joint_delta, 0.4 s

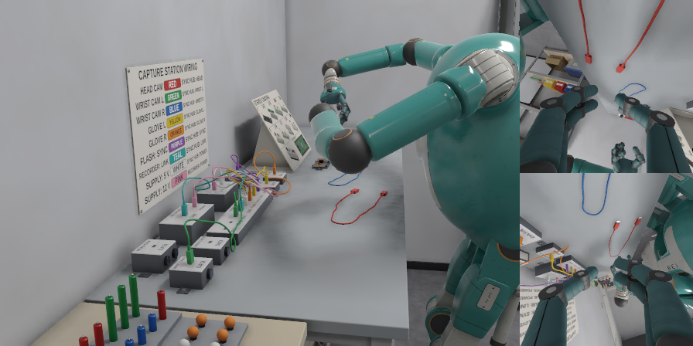R joints 67 91 -64 92 -33 77 16, 415 -309 1004, -12 74 -67, -97 7 25, 23, tips 0 -21 145, 12 19 147, -12 19 147. L joints 64 39 -57 109 -84 60 69, 335 -79 918, -27 -70 -66, 96 -13 -25, 24, tips 0 21 145, 12 -20 147, -12 -20 146. Torso joints 473. Base. Camera 195 1503 1275, 25 -94 -24, -97 -25 -3

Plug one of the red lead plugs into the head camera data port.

R500500500501500499501499t500501499i500500500m500500500 L499501500501500500500501t500501500i500500500m500500500 B500455499
